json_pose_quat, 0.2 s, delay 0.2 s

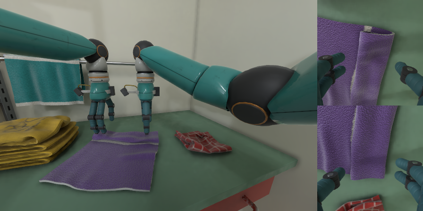R 564 -69 928, 1 0 -100, 99 -14 1, 80, tips 0 -49 145, 12 48 147, -12 48 147. L 601 73 931, 4 -2 -100, 98 -21 4, 80, tips 0 49 145, 12 -47 147, -12 -48 147. Base. Head -14 14. Camera 199 -23 1087, 94 -24 -24, -24 -97 0
{"right": {"position": [0.564, -0.069, 0.928], "rotation": [0.003, 0.756, 0.655, 0.004], "gripper": 0.080, "thumb": [0.000, -0.049, 0.145], "index": [0.012, 0.048, 0.147], "middle": [-0.012, 0.048, 0.147]}, "left": {"position": [0.601, 0.073, 0.931], "rotation": [0.019, 0.778, 0.628, 0.010], "gripper": 0.080, "thumb": [0.000, 0.049, 0.145], "index": [0.012, -0.047, 0.147], "middle": [-0.012, -0.048, 0.147]}, "base": [0.000, 0.000, 0.000], "head": [-0.245, 0.244]}

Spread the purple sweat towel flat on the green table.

{"right": {"position": [0.565, -0.064, 0.913], "rotation": [-0.010, 0.797, 0.604, -0.005], "gripper": 0.081, "thumb": [0.000, -0.050, 0.145]}, "left": {"position": [0.610, 0.074, 0.916], "rotation": [-0.004, 0.803, 0.595, -0.009], "gripper": 0.081, "index": [0.012, -0.049, 0.147], "middle": [-0.012, -0.049, 0.147]}}
